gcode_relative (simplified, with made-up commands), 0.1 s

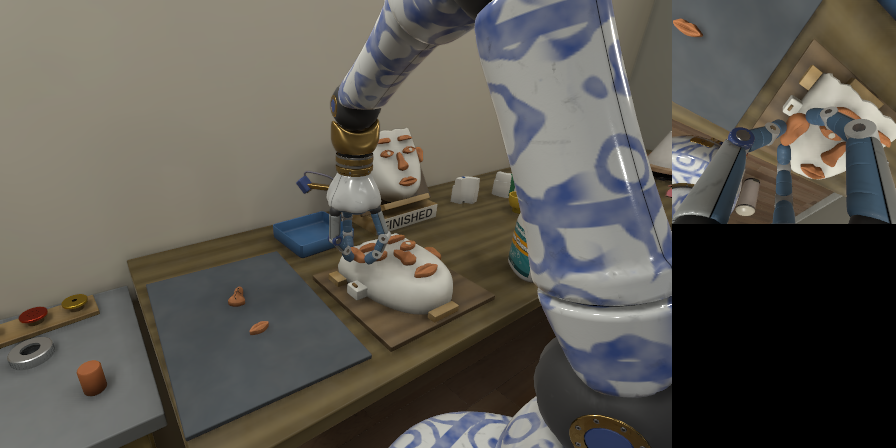R 468 -105 99, -1 -1 -100, -5 -100 1, 32, tips 0 -5 147, 31 19 146, -27 16 146. Base. Camera 43 309 431, 68 -60 -42, -66 -75 1

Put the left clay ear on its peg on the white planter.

G91 G1 X-0.9 Y-0.2 Z-13.4 A-0.1 B0.0 C1.7 S17.4
